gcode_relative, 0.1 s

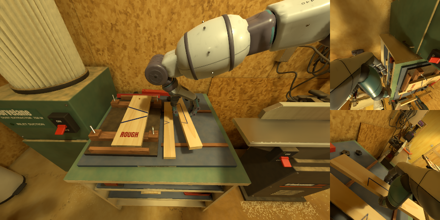R 668 -91 896, -6 -1 -100, 14 -99 0, 44, tips 22 26 153, 30 90 154, 5 90 154. L 297 473 913, 51 -86 0, 0 0 100, 45, tips 21 -25 153, 30 -90 154, 6 -90 155. Base. Head 0 40. Camera 257 -1 1261, 77 0 -64, 0 -100 0

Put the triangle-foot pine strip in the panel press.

T1 G91 G1 X1.6 Y13.5 Z12.9 A0.0 B0.0 C7.5 S28.7
T2 G91 G1 X0.0 Y0.0 Z0.0 A0.0 B0.0 C0.0 S45.3
